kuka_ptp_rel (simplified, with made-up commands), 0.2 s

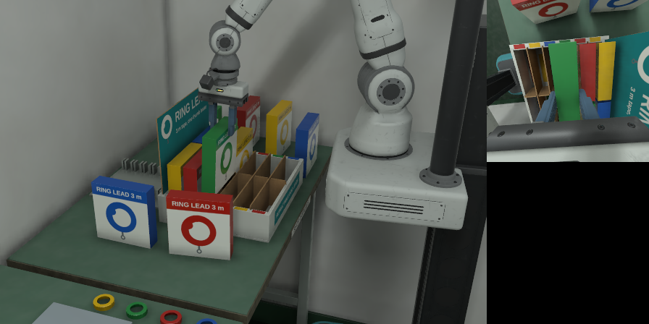R joints -14 13 130 -2 35 -68, 435 87 228, 4 -1 -100, 99 -12 4, 35. Torso joints 579. Base. Camera 98 1380 772, 19 -88 -43, -98 -22 1

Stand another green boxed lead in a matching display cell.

PTP_REL {A1 0.06, A2 0.24, A3 0.06, A4 -0.02, A5 -0.31, A6 -0.04}
GRIP(31.3)
